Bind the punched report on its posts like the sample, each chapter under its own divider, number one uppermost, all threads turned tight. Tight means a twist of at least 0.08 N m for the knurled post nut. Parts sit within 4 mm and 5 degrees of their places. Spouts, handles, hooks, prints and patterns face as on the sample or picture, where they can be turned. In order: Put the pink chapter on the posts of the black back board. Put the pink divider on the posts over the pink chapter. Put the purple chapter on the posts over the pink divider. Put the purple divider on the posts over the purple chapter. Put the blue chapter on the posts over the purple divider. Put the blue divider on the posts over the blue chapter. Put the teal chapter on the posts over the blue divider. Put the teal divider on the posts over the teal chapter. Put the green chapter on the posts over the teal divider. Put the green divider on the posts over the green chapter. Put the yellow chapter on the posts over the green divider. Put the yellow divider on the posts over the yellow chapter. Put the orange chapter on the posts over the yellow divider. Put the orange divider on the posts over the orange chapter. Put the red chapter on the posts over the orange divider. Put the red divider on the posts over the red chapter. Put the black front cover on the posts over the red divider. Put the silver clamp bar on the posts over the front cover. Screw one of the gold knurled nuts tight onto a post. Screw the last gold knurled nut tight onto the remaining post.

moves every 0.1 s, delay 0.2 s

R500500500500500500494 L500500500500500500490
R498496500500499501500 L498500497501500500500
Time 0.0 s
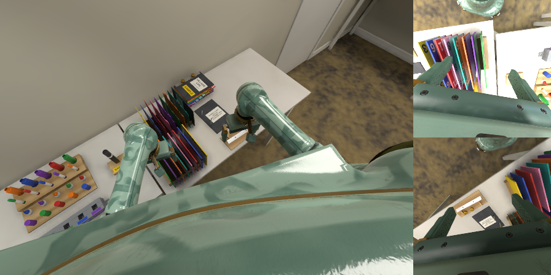C563 R527651330500600500405500470110e575605276 L451663307500600500405500470110e442609235 E482563

R495490501501498503475 L495499493503499499460
R490479502503495507500 L490499485507499498460
R486467503504492511474 L485499477510500497460
R483457505505491513500 L481499472511502496463
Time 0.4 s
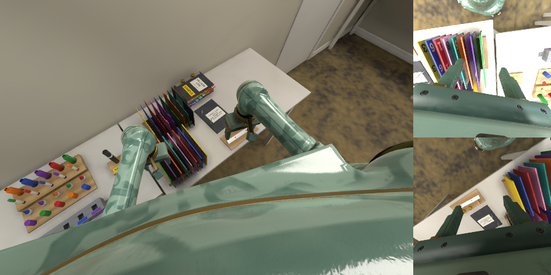C563 R525647331495600502406496467079e575605276 L449663304501600504405503470060e440610229 E482563

R482451507505490513475 L481497473510504495485
R482448508504490513500e503492518 L484497479507504496500
R483447508504491512488e502490522 L489497487504503497500
R482447508504493511500e502487527 L495498494502502498500
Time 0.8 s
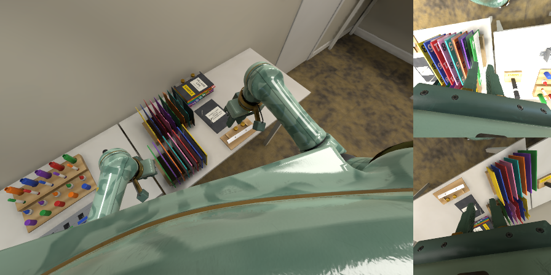C562 R518628334476597507413482453029e578602282 L442662294508598518404512475017e430610212 E482563

R481447507504494509500e502484532
R480447506504495508500e499480536 L500500499
R478448505504496506500e497477538
R476449504504498504500e493473539
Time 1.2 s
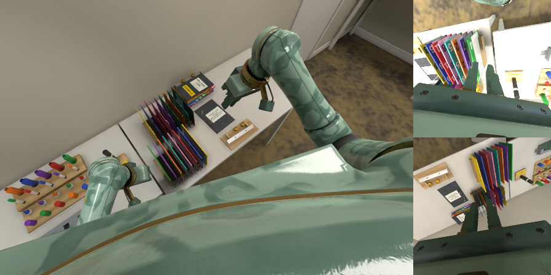C563 R510606336463592510421474444017e578596294 L441662292510598520404515477017e427610209 E482563

R475450503505501503500e490469540
R474451503506503502500e486466540
R473452502506505500500e481461541
R471453502506508499500e477454540
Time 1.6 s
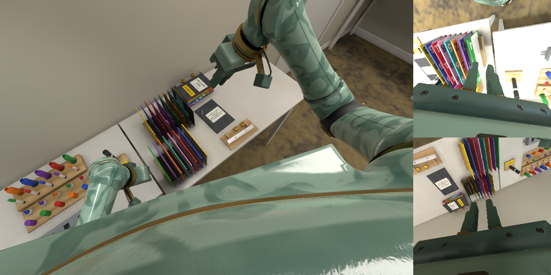C563 R500585338459590517422475443017e575583311 L441662292510598519404514477017e427610209 E482563

R468454501507510498500e476443539
R467456501508512497500e474436535
R468459500508514497500
R468464500508516497500
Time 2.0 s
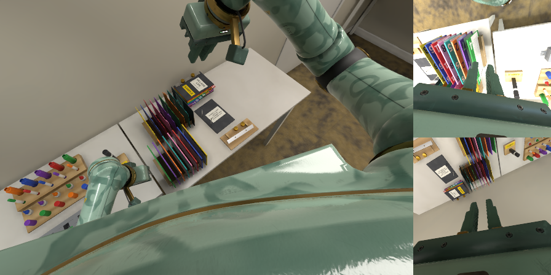C563 R488566339466589531414484452017e565560327 L441662292510598519404514477017e427610209 E482563

R470468500508517497500e467433512
R472473499508516497500e467434504
R474477499508515497500e468437497
R479483499506512498500e475452494
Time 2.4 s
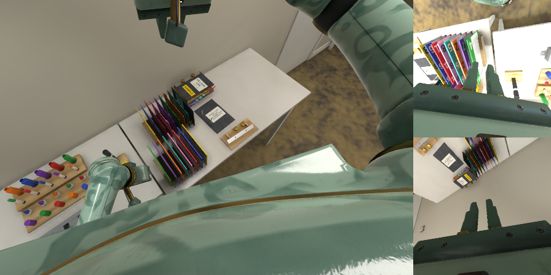C563 R475553339481586548404494472017e551532333 L441662292510598519404514477017e427610209 E482563

R486488499504508499500e482467493
R493493499502504500500e492482496
hold
hold
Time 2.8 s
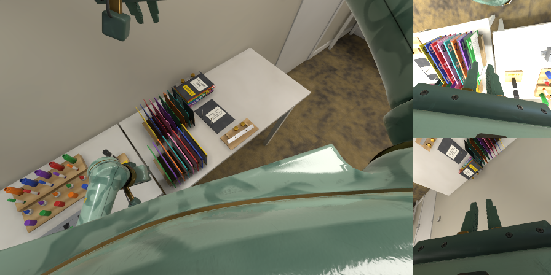C563 R469548339490583555401498485017e543516331 L441662292510598519404515477017e428610209 E482563

hold
hold
B500498503
B498493510
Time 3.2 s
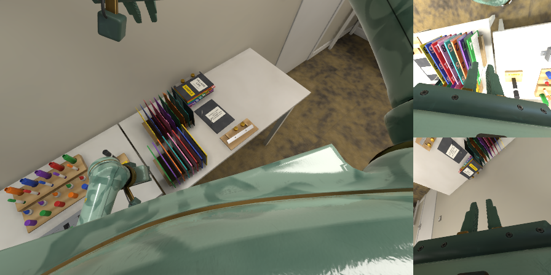C563 R469548339489583555401497485017e542516330 L441662292510598519404514477017e427610209 E482563

B496485520
B495477530
B494471538
B493465546
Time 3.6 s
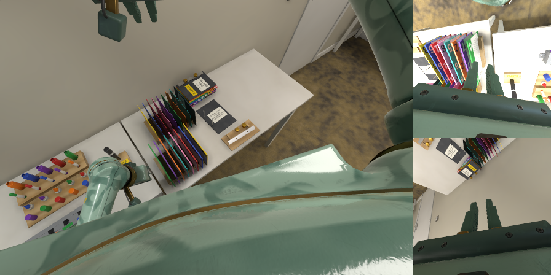C563 R469548339490583555401498485017e544517331 L441662292510598519404515477017e428610209 E482563

B492461552
B492458556
B492456559
B492455560
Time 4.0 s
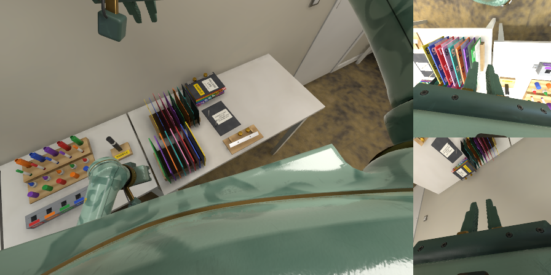C563 R469548339489583555401497485017e543517331 L441662292510598519404515477017e427610209 E482563

B492456558
B492459554
B492462550
B493467544
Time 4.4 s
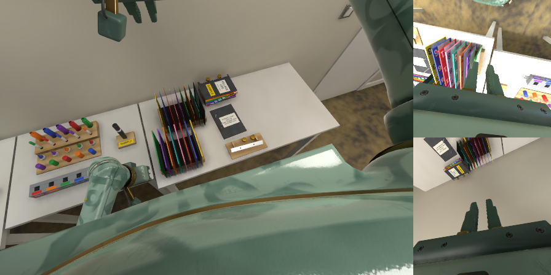C563 R469548339489583555401497485017e542517331 L440662292510598519404514477017e427610209 E482563

B494473536
B496481526
B497488516
hold
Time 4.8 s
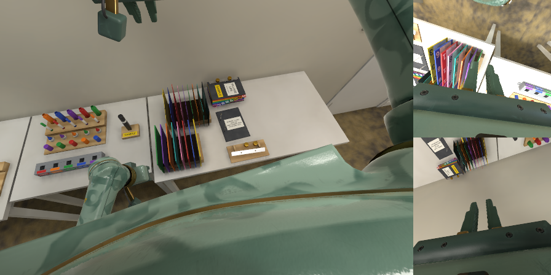C563 R469548339489583555401497485017e542517331 L440662292510598519404514477017e426610209 E482563

hold
hold
hold
hold
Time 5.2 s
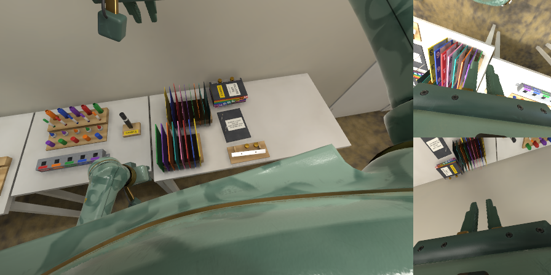C563 R469548339489583555401497485017e543517331 L441662292510598519404515477017e427610209 E482563

hold
hold
hold
hold
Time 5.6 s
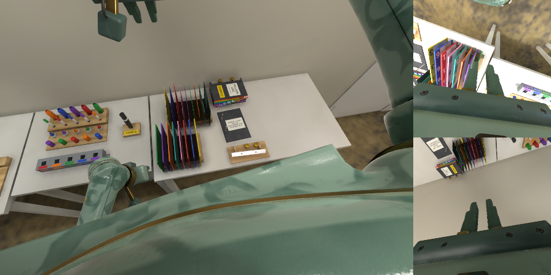C563 R469548339489583555401497485017e542517330 L440662292510598519404514477017e427610209 E482563

R500501499e501497499 L500501500
R501505500e503491497 L500505500
R501509500e505489496 L501509500e502510500
R500514500e505493495 L500514499e503515499
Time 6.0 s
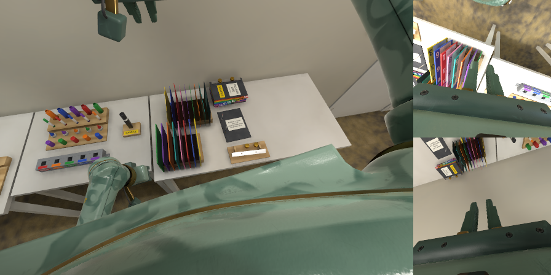C563 R469548339489583555401497485017e543514330 L441662292510598519404515477017e427610209 E482563

R500519499e504499494 L500519499e503520499
R500523499e503505495 L500524500e502522500
R500526499e502508495 L500527500e501522500
R500526500e502510496 L500526500e501522500
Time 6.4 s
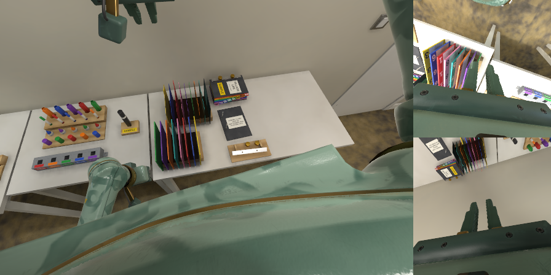C563 R469549339489583555401497485017e545506328 L441663292510598519404515477017e428610209 E482563

R500523500e502512496 L500523499e501522499
R500521500e501513497 L501521499e502522500
R501521499e501513497 L501521500e502522500
R500521499e501514497 L500522500e501522500
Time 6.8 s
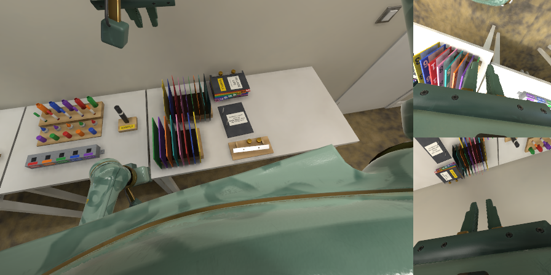C563 R469550339489583555401497485017e545502326 L441664292510598519404515477017e429610208 E482563

R500521500e501514497 L500521500e501522500
R500521500e500515497 L500521499e501522500
R500520500e501515497 L500520500e501522500
R500521499e500515497 L500522500e501522500
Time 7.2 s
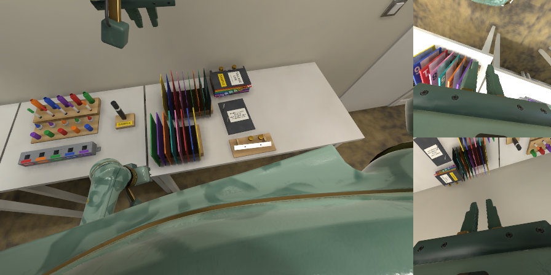C563 R469550339489583555401497485017e545499325 L441664292510598519404515477017e429610208 E482563

R500522499e500515497 L500522500e501522500
R500521500e500516497 L500521499e501522500
R500521500e500516498 L500521499e502522500
R500521499e500516498 L500521500e502522500
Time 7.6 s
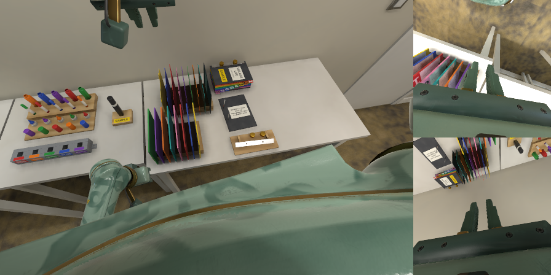C563 R469550338489583555401497485017e545496323 L441664291510598519404515477017e430610208 E482563

R501521499e500515497 L500521500e501522500
R501522500e500516497 L500522500e501522500
R500522500e500516497 L500522500e502522500
R500522499e499515497 L500522500e502522500
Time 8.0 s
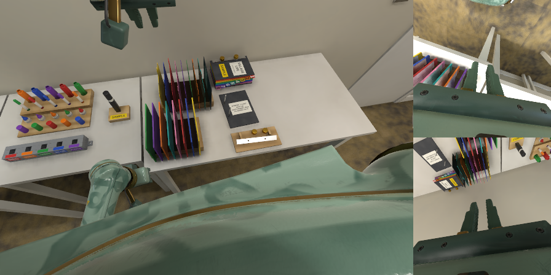C563 R469550338489583555401497485017e545493322 L441664291510598519404515477017e430610208 E482563

R500521499e499515497 L500521500e502522500
R500520500e500514496 L500520499e502522500
R500518500e500513495 L500518499e503522500
R500515500e500511495 L500515500e504521500
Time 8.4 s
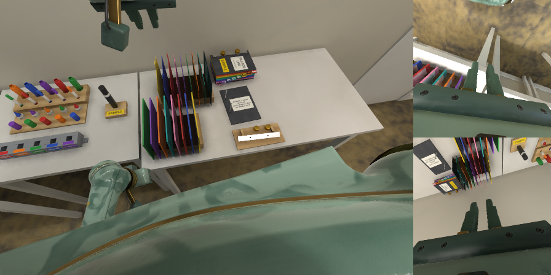C563 R469550337489583555401497485017e545490320 L441664290510598519404515477017e431610207 E482563

R500509499e500505495 L500510500e504515501
R500504499e500499495
Re500496497
L500500500
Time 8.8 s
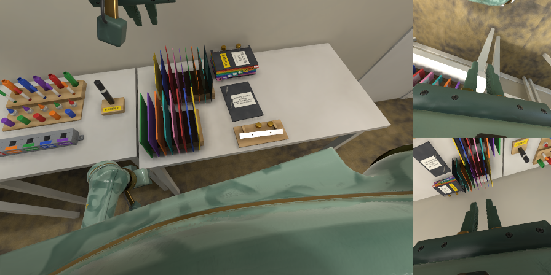C563 R470548336489583555401497485017e545486317 L441662290510598519404515477017e433610206 E482563

hold
hold
hold
R501502500 L500502500
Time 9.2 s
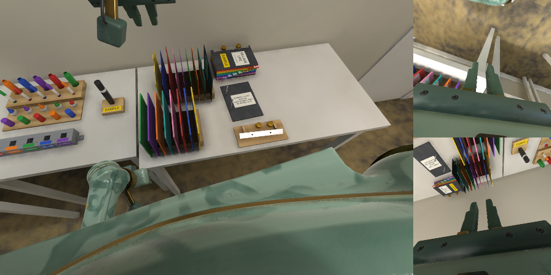C563 R469548336489583555401497485017e545486316 L441662290510598519404515477017e433610206 E482563

R501506500e500502498 L500506499e503506500
R500511500e499506496 L500511499e504512500
R500516500e499511496 L501516499e504518500
R500520500e499514497 L501520500e503521500
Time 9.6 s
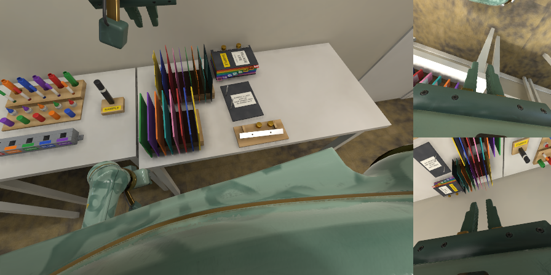C563 R470548336489583555401497485017e545485316 L441662289510598519404515477017e434610206 E482563

R500525500e498518498 L500525500e502522500
R500529500e497519500 L500528500e501522501
R500526500e498519500 L500526500e501521500
R500522500e499518500 L500522499e501521500
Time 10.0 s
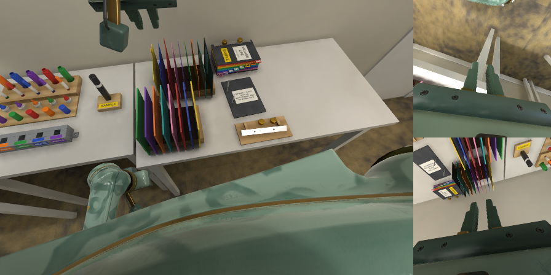C563 R470550335489583555401497485017e545483314 L442664288510598519404515477017e435610204 E482563

R500520500e499518500 L500521499e501521500
R500521499e499519500 L500522499e501521501
R500523499499500500500e499519501 L500522500e502522501
R500523500e499519501 L500522500e502522501
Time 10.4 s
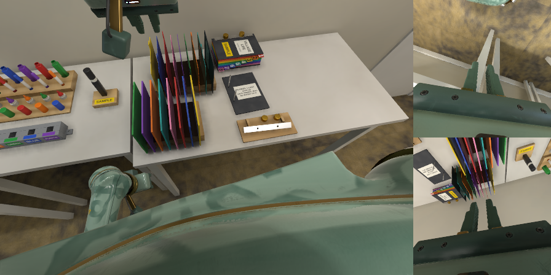C563 R470550334489583555401497485017e545482312 L442664286510598519404515477017e436610203 E482563

R500521500e499519501 L500521500e502522501
R500521500e498519501 L500521500e501522501
R500522500e498519501 L500523499499500500500e501522501
R500522500e498518501 L500522499e501521501
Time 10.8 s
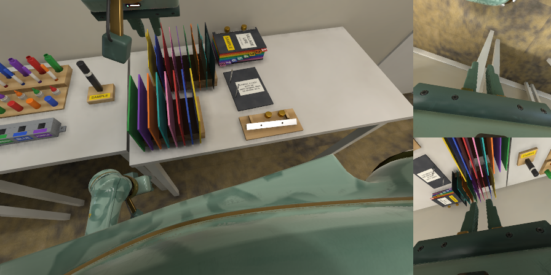C563 R471550331489583555401497485017e545480310 L443664284510598519404515477017e437609200 E482563

R500522500e498518501 L500521500e501520500
R500520500e498517501 L500520500e502520500
R500520499e499518501 L500520500e502520500
R500520499e499518501 L500520500e502520500
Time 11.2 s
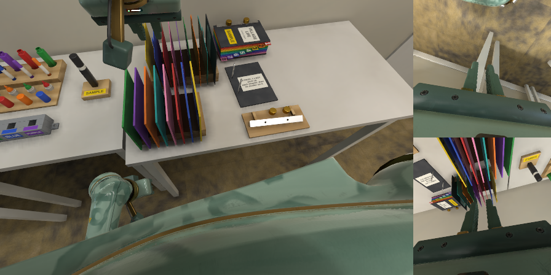C563 R472550329489583555401497485017e545479308 L444664282510598519404515477017e439609198 E482563

R500521500e498518501 L500521500e501520499
R501522500e498517501 L500522500e501520499
R501521499e498517501 L500521500e502520499
R500520499e498516500 L500520500e502520499
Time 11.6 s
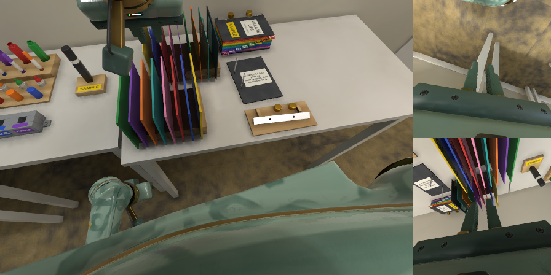C563 R473550326489583555401497485017e545477306 L445664279510598519404514477017e440608195 E482563

R500519500e498516500 L500520500e502520499
R500518500e498515499 L500518500e503520499
R500514499e500514498 L500515500e505519499
R500509498e500509497 L500510500e505514499
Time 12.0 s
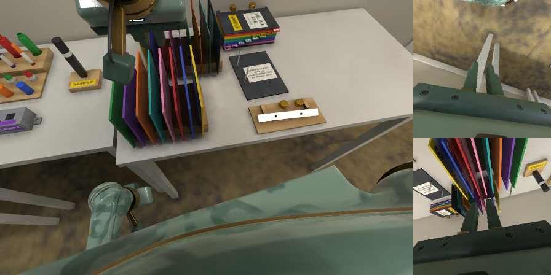C563 R474549323489583555401497485017e546474302 L446663275510598519404515477017e442608192 E482563

R501504498501500500500e500502496 L500504500501500500500e505507499
Re499498497 Le503501499
hold
hold
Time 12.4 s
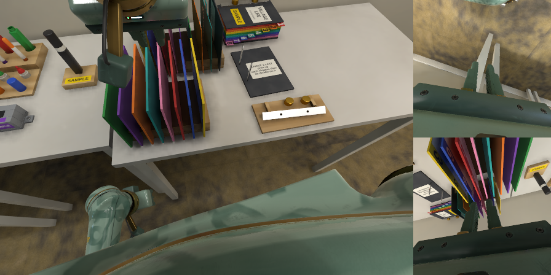C563 R475547320489582556401497485017e546472299 L446661274510597520404515477017e445607190 E482563

hold
hold
R500500500 E503488
E508462
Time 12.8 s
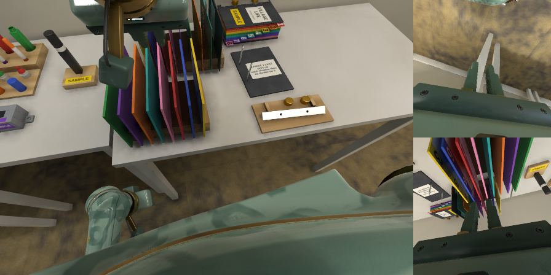C563 R475547321489582556401497485017e546472299 L446661274510598520404515477017e445607190 E482563

E515431
E519411
E519411
E514434
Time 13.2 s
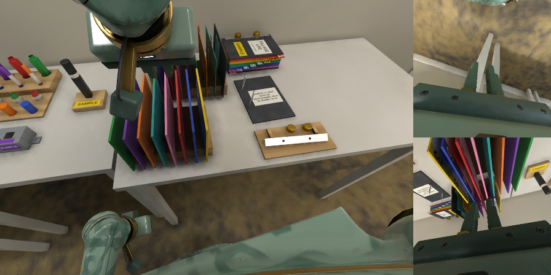C550 R479551318492582556401497489017e549476293 L448665273511598519403515481017e442611189 E485550

hold
hold
hold
hold
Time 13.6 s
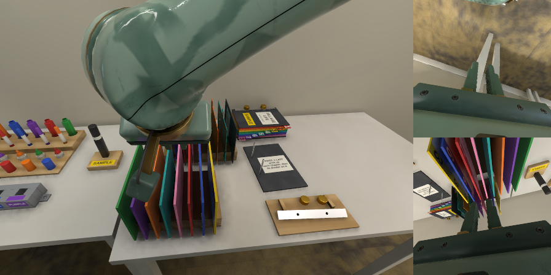C537 R483556316495582556400497494017e552481288 L450670272512598518402515486017e441615189 E488538

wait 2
R499505503498500500500 L498501500501500500500
R498511507496500499500 L496502500502500498507
R495521513493499499500 L494504501504501496500
R494528517491499499500 L494503502506502495506
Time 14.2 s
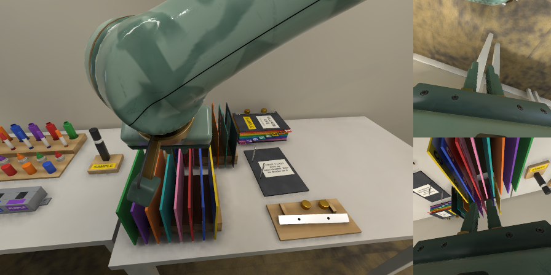C537 R482557317495583555400497494017e551482290 L450670272512597519402515486017e439615188 E488537

R493531519491500499500 L497501502505502496500
R494529517493500498500 L502498501502501497500
R496521512496500499500 L505498499500499499500
R498512507498500500500 L505498498498499500500
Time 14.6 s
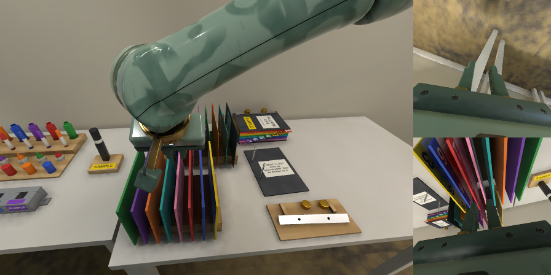C537 R480568324496590544400499494017e548492299 L448671273519595525403522490029e435614186 E488537

R499505503
hold
L500500500500500501500
hold
